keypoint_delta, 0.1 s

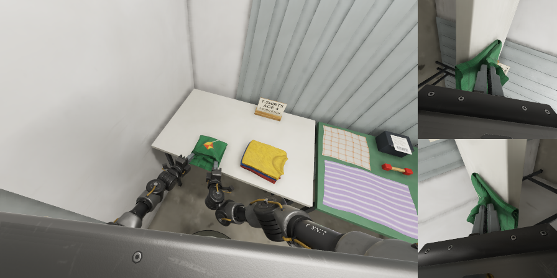R 37 787 401, 6 30 95, -12 95 -29, 4. L -95 787 454, 48 31 82, 12 -95 29, 5. Base. Head 6 54. Camera 821, 0 81 59, 100 0 0

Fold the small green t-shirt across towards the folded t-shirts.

R500499499501488504498513497 L500499500501489504498512497 B500500500
